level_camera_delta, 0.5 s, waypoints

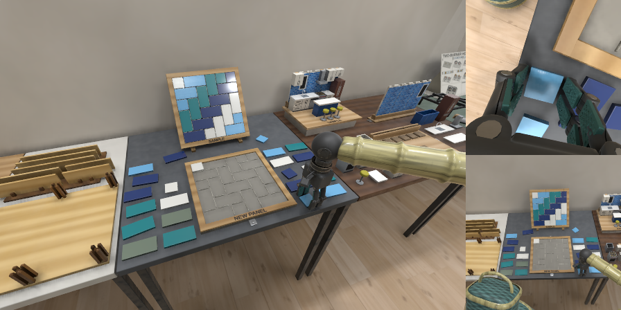R 277 599 497, 0 100 0, -39 0 92, 56. Base. Camera 621, 0 63 78, 100 0 0

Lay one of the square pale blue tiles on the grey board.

R500500499500500500485
